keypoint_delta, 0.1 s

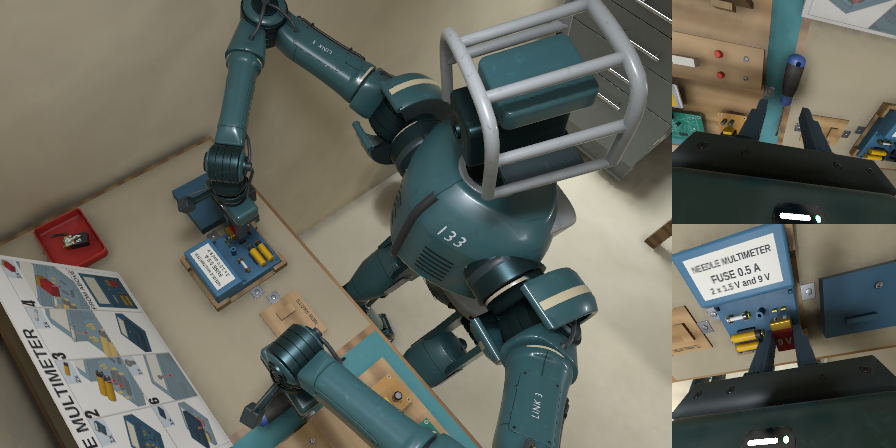R -118 902 531, 1 100 -1, -64 1 77, 25. L 9 854 195, 0 100 0, -60 0 80, 45. Base. Camera 970, 8 85 52, 100 -10 0

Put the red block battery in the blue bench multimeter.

R495504502495500516527500477 L500500500 B500500500
